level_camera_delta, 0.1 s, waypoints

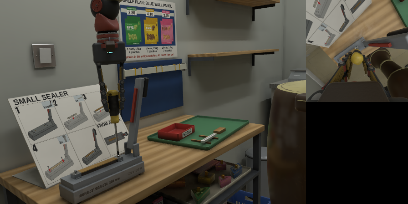R -126 141 843, 1 100 0, 97 -1 25, 31. Camera 380, -1 17 99, 100 5 0

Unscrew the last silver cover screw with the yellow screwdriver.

R502501500499420500491
